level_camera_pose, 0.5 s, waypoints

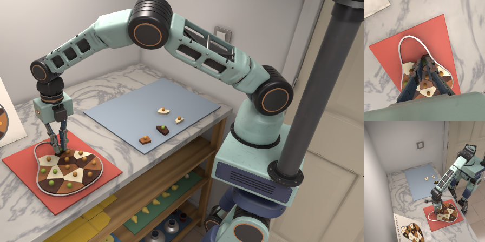R -339 677 787, -1 100 0, 71 0 70, 12. Base. Camera 719, 5 56 82, 100 -10 0
R415669447499600500571500570012 B500500500

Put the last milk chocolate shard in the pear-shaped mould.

R415667447499600500571500570027
